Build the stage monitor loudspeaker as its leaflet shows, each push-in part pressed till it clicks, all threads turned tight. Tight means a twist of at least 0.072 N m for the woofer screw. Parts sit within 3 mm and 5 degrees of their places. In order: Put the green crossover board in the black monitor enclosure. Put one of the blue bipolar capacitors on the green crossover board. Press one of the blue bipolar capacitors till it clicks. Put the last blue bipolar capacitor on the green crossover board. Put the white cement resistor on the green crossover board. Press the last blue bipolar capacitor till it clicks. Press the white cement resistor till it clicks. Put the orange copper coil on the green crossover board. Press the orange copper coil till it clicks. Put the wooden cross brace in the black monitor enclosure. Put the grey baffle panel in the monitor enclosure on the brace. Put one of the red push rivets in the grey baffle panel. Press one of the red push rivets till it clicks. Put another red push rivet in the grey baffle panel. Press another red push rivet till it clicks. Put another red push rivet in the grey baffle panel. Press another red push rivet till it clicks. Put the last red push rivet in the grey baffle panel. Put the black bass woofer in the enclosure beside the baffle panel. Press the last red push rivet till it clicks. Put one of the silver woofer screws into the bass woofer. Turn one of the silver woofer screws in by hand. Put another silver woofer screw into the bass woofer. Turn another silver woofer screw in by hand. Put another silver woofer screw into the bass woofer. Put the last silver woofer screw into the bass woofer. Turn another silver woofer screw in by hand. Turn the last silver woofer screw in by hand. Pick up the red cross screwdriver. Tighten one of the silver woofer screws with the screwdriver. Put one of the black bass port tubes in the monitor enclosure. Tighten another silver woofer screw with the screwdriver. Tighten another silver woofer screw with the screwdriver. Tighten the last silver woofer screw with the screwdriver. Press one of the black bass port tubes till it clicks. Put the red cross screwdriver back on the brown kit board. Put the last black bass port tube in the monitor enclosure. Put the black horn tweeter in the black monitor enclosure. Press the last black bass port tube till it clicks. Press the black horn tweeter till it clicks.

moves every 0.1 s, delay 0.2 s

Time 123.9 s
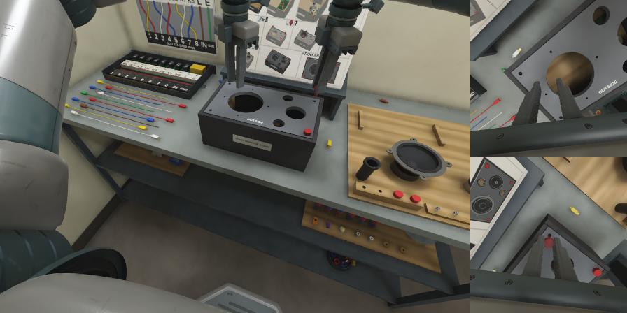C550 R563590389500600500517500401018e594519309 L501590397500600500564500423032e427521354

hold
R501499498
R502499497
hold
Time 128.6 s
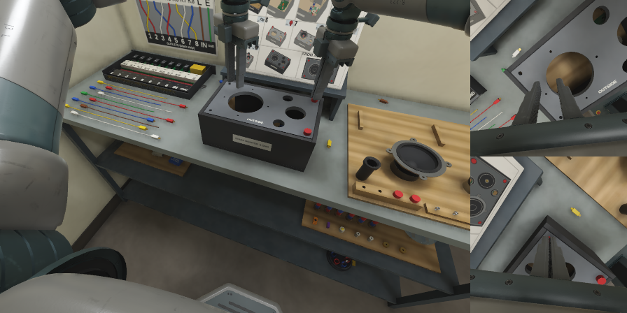C550 R563597389500600500517500401002e596522309 L501590397500600500564500423032e427521354

R501517498
R501518498
hold
hold
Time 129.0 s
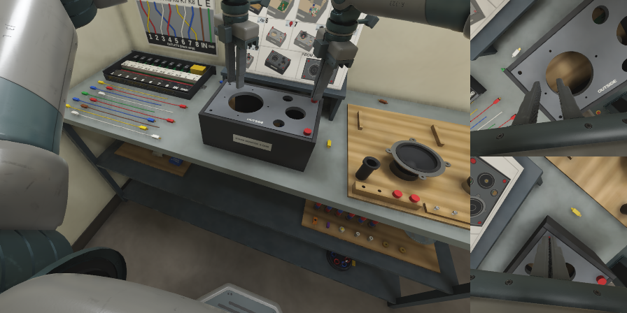C550 R564597389500600501517501401002e597523310 L501590398500600500564500423032e428521355

R501508498 L508499496
R501496498 L516499490e511494500
R504475496499498499500 L530499480
R510456491500497500500 L540498471
R524452480501496500500 L547497464
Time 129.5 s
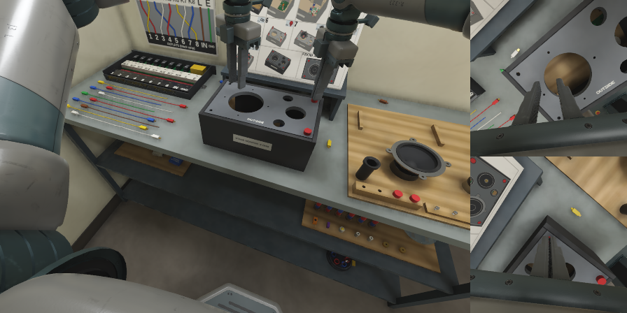C550 R564597389500600500517500401002e596523310 L503591396500600500564499423032e429521354

R539467469501495500540 L549497461
R551487462500494500540 L551499462e540496501
R555500461499493500540 L551500464e543494499
R556507460499493500519 L551500465e544494497
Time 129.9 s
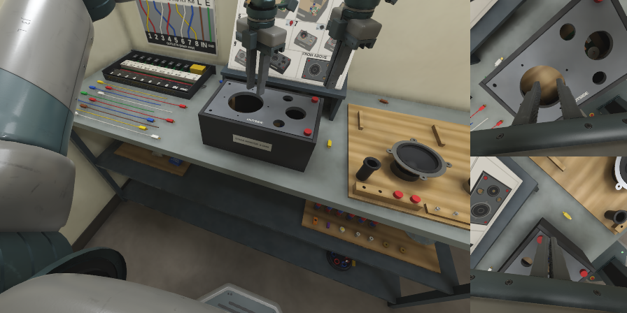C550 R570584383500600500521500402017e603514304 L518590385500600500564500423032e439518354

R555508460500493500500e549500463 L550499465e545496497
R555507459500494500500 L548499464e545499496
R554506459499494500500 L546498465e544498494
R554507459499493500500 L538499471
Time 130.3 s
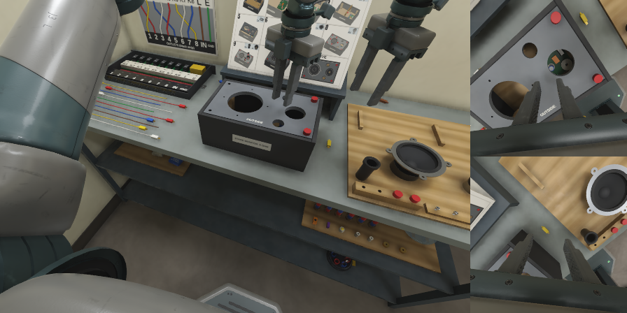C550 R590585370500600500530500404061e622512290 L536590373500600500564500423032e453515353

R554507460499493500500 L528499480
R554508460500493500500 L515499489
R551507462500494500500
R543506468500495500500
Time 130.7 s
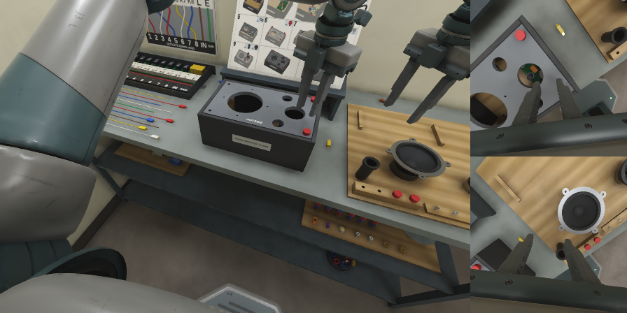C550 R609588356500600500537500407061e637514276 L550590363500600500564500423032e466514352

R531503476499496499500
R517502486
L498500500
R500499498
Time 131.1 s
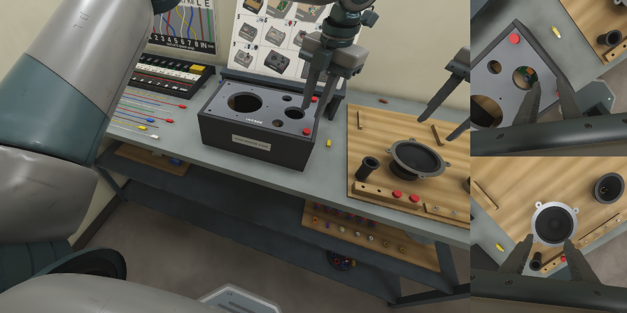C550 R624590346499600501543501410061e648518262 L552590362500600500564500423032e467514352

R499499499500500500500
hold
hold
hold
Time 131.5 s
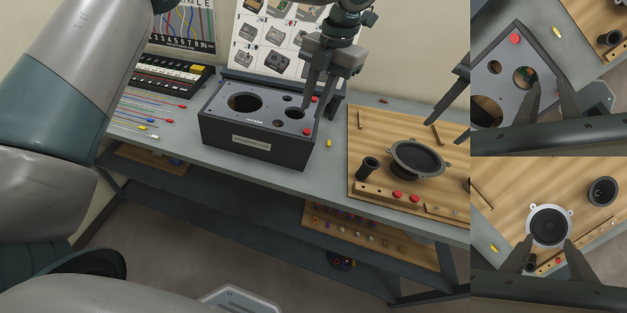C550 R627591343500600500544500410061e649518261 L552590362500600500564500423032e467514351

R497498500 L498499500
L497499500
R497498500
hold
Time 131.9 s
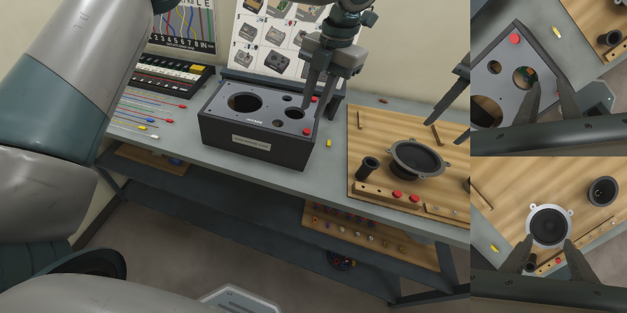C550 R627591343500600500544500410061e649518261 L552590362500600500563500423032e467514352

hold
hold
B500500497
B500500486
B500500469
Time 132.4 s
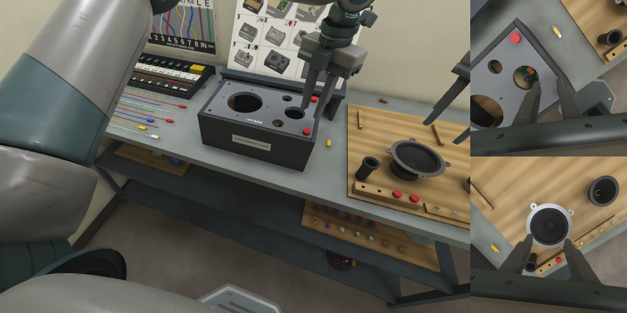C550 R627590343500600500544500410061e649518261 L551590362500600500564500423032e467514352

R500499499 B500500453
B500500441
B500500433
B500500431
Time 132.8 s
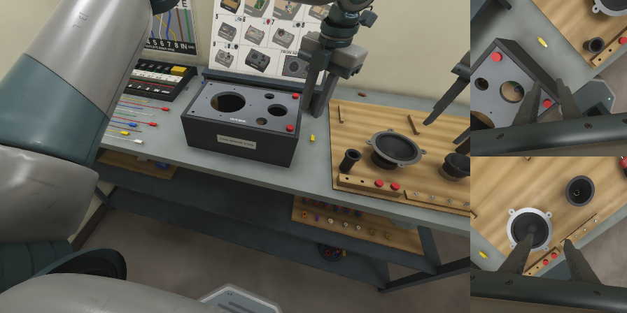C550 R627590343500600500544500410061e648518264 L552590362500600500564500423032e464514351

B500500434
B500500442
B500500454
B500500469
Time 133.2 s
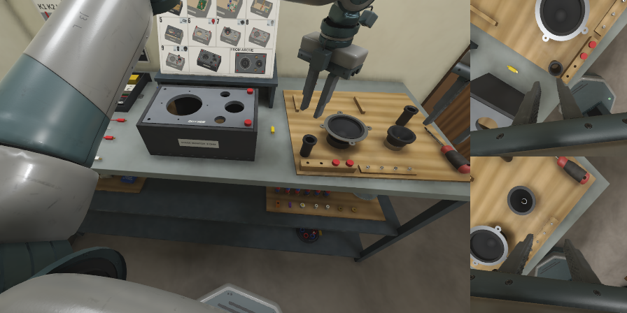C550 R627590344500600500544500410061e648518264 L551590362500600500563500423032e464514351

hold
hold
hold
L503506495 B500500499
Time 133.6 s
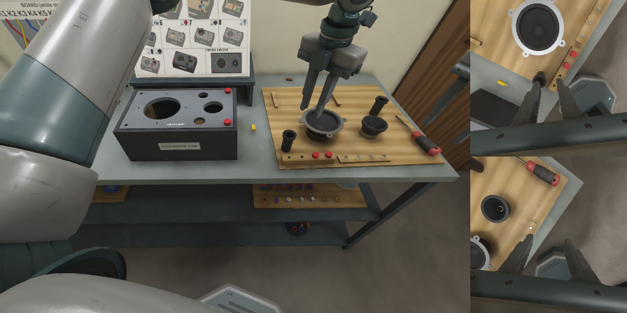C550 R627590344500600500544500410061e649518261 L551590363500600500564500423032e467514352

L509515490
L516530482
L521541478
L522549476e528526501
